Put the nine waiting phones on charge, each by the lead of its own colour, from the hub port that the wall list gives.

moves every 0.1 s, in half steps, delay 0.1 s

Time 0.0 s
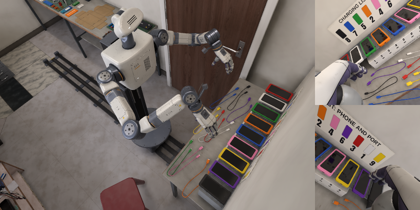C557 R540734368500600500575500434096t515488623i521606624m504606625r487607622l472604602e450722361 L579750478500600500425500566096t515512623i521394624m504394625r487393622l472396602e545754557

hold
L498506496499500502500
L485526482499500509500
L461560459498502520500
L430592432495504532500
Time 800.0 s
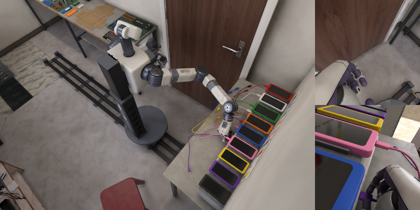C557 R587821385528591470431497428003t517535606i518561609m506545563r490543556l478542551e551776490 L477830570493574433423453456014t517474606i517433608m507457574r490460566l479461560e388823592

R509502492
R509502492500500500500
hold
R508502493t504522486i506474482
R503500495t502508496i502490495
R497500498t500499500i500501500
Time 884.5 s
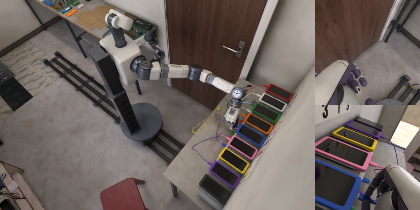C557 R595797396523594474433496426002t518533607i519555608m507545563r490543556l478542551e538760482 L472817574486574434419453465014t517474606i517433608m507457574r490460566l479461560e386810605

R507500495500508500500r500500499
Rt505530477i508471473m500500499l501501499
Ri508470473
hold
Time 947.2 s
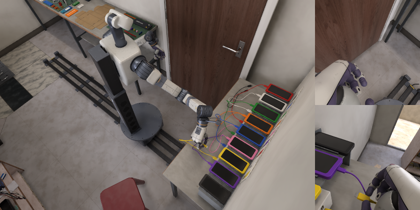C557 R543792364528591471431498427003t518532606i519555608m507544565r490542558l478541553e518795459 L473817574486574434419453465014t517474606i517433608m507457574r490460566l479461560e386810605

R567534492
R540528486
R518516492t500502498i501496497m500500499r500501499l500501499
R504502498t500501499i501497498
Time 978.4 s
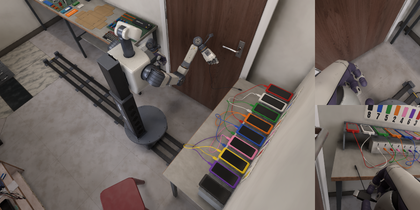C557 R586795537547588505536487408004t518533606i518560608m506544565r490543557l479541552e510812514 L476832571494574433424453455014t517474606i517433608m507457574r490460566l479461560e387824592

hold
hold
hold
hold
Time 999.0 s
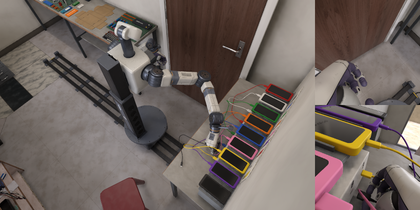C557 R566822366530591471437496422004t518533606i518560608m506544565r490542557l478541552e552779482 L476832571494574433424453455014t517474606i517433608m507457574r490460566l479461560e387824592

R503500499502500501500
R504500498
R505500496501500503500
R505500496
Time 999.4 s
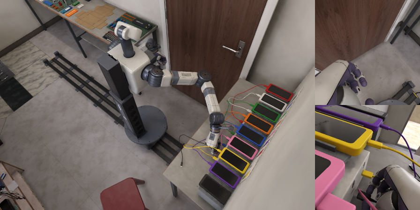C557 R566822366530591472437496422004t518533606i518560608m506544565r490542557l478541552e553779482 L476832571494574433424453455014t517474606i517433608m507457574r490460566l479461560e387824592

R505500496
R505500496
R505500496
hold
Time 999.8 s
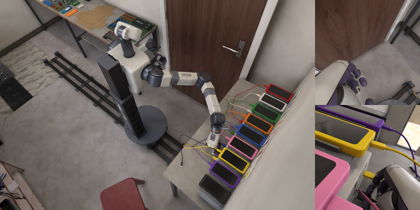C557 R567822365529591472437496422004t518533606i518560608m506544565r490542557l478541552e553779481 L476832571494574433424453455014t517474606i517433608m507457574r490460566l479461560e387824592

Rt501503498i501495497
Rt501504498i501494497m500500499r499501499l500500499
Ri501493497
Rt501505497i501493496m500501498
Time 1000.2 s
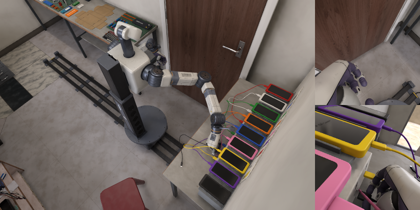C557 R567822365529591472437496422004t518533606i518560608m506544565r490542557l478541552e553779480 L476832571494574433424453455014t517474606i517433608m507457574r490460566l479461560e387824592

Rt501506497i501492496r500500499
hold
Rt501507497i502491496
hold
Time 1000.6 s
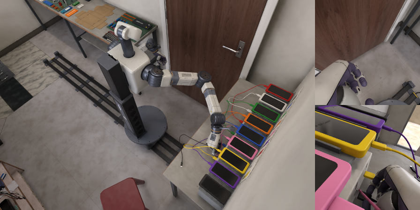C557 R567822365529591472437496422005t518533606i518560608m506545563r490543556l478541551e553779480 L476832571494574433424453455014t517474606i517433608m507457574r490460566l479461560e387824592

hold
hold
hold
hold
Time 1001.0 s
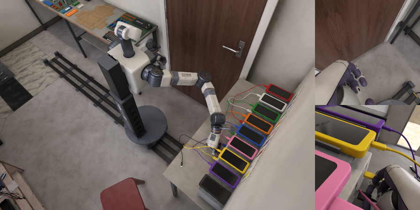C557 R567822365529591471437496422005t518533606i519559608m506545563r490543556l478541551e553779480 L476832571494574433424453455014t517474606i517433608m507457574r490460566l479461560e387824592

hold
hold
Rt501510495i502488494m500499501
R505502499t502520489i503480487m500499502r500500501l501500501
R508500498t504529480i506472478
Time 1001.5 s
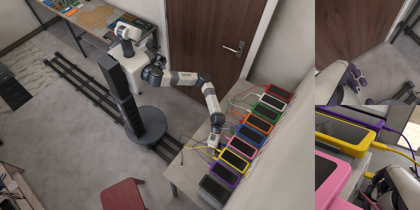C557 R567822365529591471437496422004t518533606i520559608m506545564r490543556l478541551e553779480 L476832571494574433424453455014t517474606i517433608m507457574r490460566l479461560e387824592

R511500497t504529479i505472476m500501500l501500500
R512500495t505530478i506471476r500500499
R512502495m500500499
R512502495i507470475m500500499
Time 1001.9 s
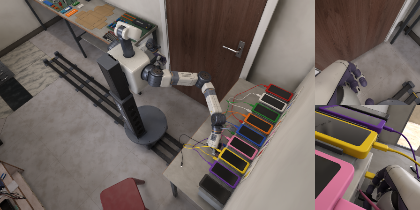C557 R568822365529591472437496423004t516534606i518560609m506545564r490543557l478541551e553779480 L476832571494574433424453455014t517474606i517433608m507457574r490460566l479461560e387824592

hold
hold
hold
R512502503497498501500
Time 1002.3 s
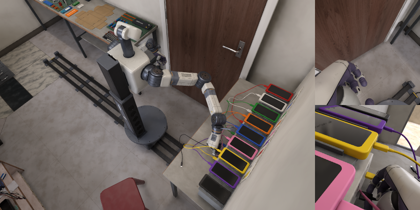C557 R568822365529591471437496423003t515536606i518562609m506545563r490543556l478541551e553779479 L476832571494574433424454455014t517474606i517433608m507457574r490460566l479461560e387824592

R518502505495498504500
hold
R518502501
R517504498
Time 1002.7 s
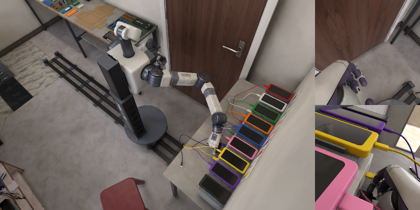C557 R568821365527591469437493423002t515537606i518563609m506545563r490543556l478541551e552780480 L476832571494574433424454455014t517474606i517433608m507457574r490460566l479461560e387824592

R518504497
hold
hold
R520504502
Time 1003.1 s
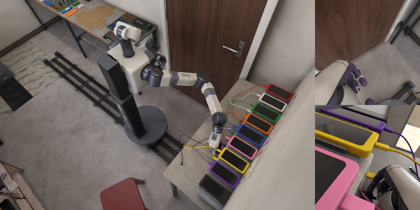C557 R568821365527591470437493423002t515538605i517564609m506545563r490543556l478541551e552781480 L476832571494574433424454455014t517474606i517433608m507457574r490460566l479461560e387824592

R521506503
R522506501
R524506498
hold
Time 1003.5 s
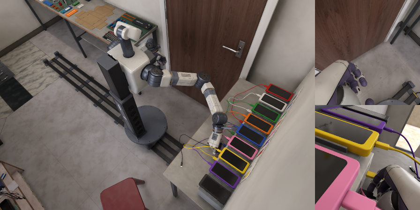C557 R569822365527591469436493423002t515538605i517565609m506545563r490543556l478541551e552781480 L476832571494574433424454455014t517474606i517433608m507457574r490460566l479461560e387824592

R521504496
R516504496
Rt505523482i509464473
hold
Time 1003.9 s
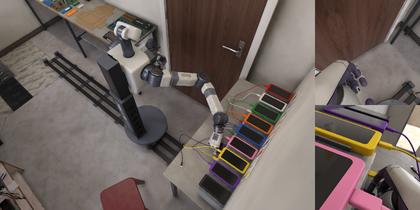C557 R570822365527591469437493423001t517540604i517566609m506545563r490543556l478541551e552781480 L476832571494574433424454455014t517474606i517433608m507457574r490460566l479461560e387824592

hold
R515504497
R517504498
R518504497
R522504494
R524504491
R528504488
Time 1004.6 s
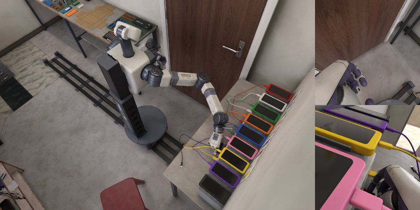C557 R571822365527591469437493423001t517540604i517566609m506545563r490543556l478541551e552781480 L476832571494574433424454455014t517474606i517433608m507457574r490460566l479461560e387824592

R524504491
hold
hold
R505502491t505522483i508465475
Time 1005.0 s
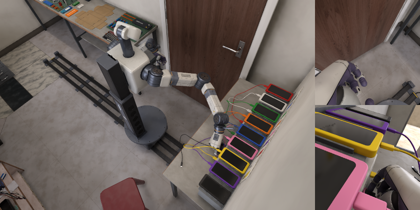C557 R571822364528591469437493423001t517540603i517567609m506545563r490543556l478541551e552781479 L476832571494574433424454455014t517474606i517433608m507457574r490460566l479461560e387824592

R492500491500500500500t504515491i507470482m500499502r500500502l500500501
R490500490t502501499i503487493m500498507r500498506l500499503
Rt500489503i500500498m500499507r500498505l500499505
Rt500489503i500505498m500500506r500498507l500499504
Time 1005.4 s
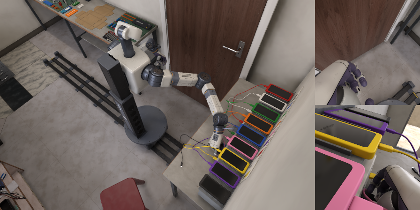C557 R570821364528591469437493423003t518535605i518562609m506543567r490541560l478541553e552781479 L476832571494574433424453455014t517474606i517433608m507457574r490460566l479461560e387824591

R498502499t500489503i499508500m500500506
R494498506t500495500i499504500m500500504r500500504l500500502e503490506
R488494514t500497499
R479490525i500499500l500500502
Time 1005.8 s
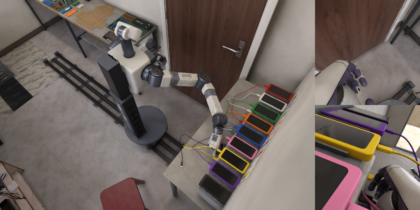C557 R569821363528591469436493423014t518527607i517568607m506544574r490540566l478540557e552780479 L476832571494574433424453455014t517474606i517433608m507457574r490460566l479461560e387824592

R472488528t499498500
R479492520t499500500
Rt500501500l501499501
hold
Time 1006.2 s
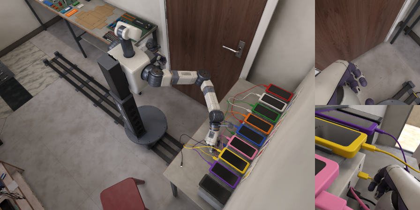C557 R564819368528591469437493423016t517525606i517568607m506544574r490540566l478540559e552779484 L476832571494574433424453455014t517474606i517433608m507457574r490460566l479461560e387824592

Rt500501500
R498500503
R482494524t500504499i501496499m500500499r500500499l500500499
R464484546t500501500i500499500m499500500l500500501
